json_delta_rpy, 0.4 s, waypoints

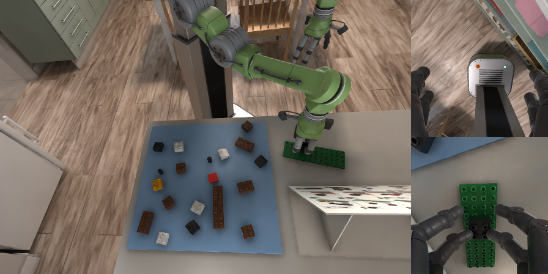R 560 -192 915, 0 0 -100, -49 87 0, 40, tips 18 -28 146, 18 28 147, -18 17 145, -18 -18 145. L 370 118 987, 0 0 -100, 0 -100 0, 126, tips 18 74 147, 18 -74 147, -18 -74 147, -18 74 147. Base. Camera 682 -622 1565, -48 30 -83, 68 72 -13

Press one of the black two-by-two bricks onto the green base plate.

{"right": {"position": {"x": -0.3, "y": -1.0, "z": -10.4}, "rotation": {"roll": 0.1, "pitch": -0.4, "yaw": -0.9}, "thumb": {"thumb_x": 0.0, "thumb_y": 0.1, "thumb_z": 0.0}, "index": {"index_x": 0.0, "index_y": 0.4, "index_z": 0.0}, "middle": {"middle_x": 0.0, "middle_y": -11.1, "middle_z": -4.1}, "ring": {"ring_x": 0.0, "ring_y": 12.7, "ring_z": -4.7}}, "left": {"position": {"x": 0.8, "y": -0.2, "z": -0.3}}, "base": {"forward": -0.1, "left": 0.0, "turn_left": 0.0}}
